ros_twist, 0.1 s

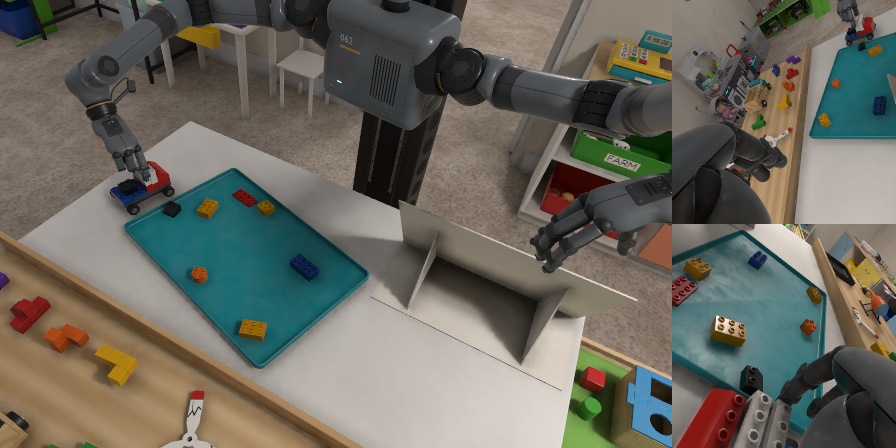R 568 -353 849, 0 1 -100, 25 97 1, 38, tips 16 9 123, 27 82 125, 6 45 63, -14 43 56. L 461 560 1162, 0 0 -100, -62 78 0, 96, tips 17 13 122, 29 -106 123, 6 -107 125, -18 -107 121. Base. Camera 1008 502 1607, -59 -36 -72, -59 80 8

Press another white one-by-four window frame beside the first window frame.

right_twist: {linear: {x: -0.002, y: -0.003, z: -0.017}, angular: {x: 0.00, y: 0.00, z: 0.00}}
right_gripper: {position: 0.022}
right_thumb: {thumb_x: 0.000, thumb_y: 0.000, thumb_z: 0.000}
right_index: {index_x: 0.000, index_y: 0.000, index_z: 0.000}
right_middle: {middle_x: 0.000, middle_y: 0.000, middle_z: 0.000}
right_ring: {ring_x: 0.000, ring_y: 0.000, ring_z: 0.000}
left_twist: {linear: {x: 0.000, y: 0.000, z: 0.000}, angular: {x: 0.00, y: 0.00, z: 0.00}}
left_gripper: {position: 0.096}
left_thumb: {thumb_x: 0.000, thumb_y: 0.000, thumb_z: 0.000}
left_index: {index_x: 0.000, index_y: 0.000, index_z: 0.000}
left_middle: {middle_x: 0.000, middle_y: 0.000, middle_z: 0.000}
left_ring: {ring_x: 0.000, ring_y: 0.000, ring_z: 0.000}
cmd_vel: {linear: {x: 0.000, y: 0.000}, angular: {z: 0.00}}
